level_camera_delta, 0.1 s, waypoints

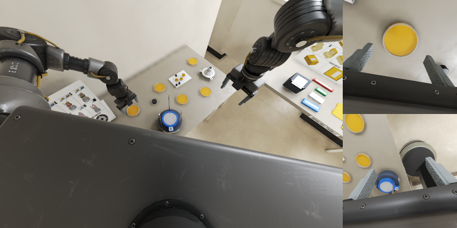R 272 433 284, 0 100 0, 58 0 -82, 98. L -270 674 345, 0 100 0, 64 0 77, 102. Base. Camera 751, 0 92 40, 100 0 0

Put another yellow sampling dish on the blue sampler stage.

R500500500500501500500 L501527501500499500500 B500500500
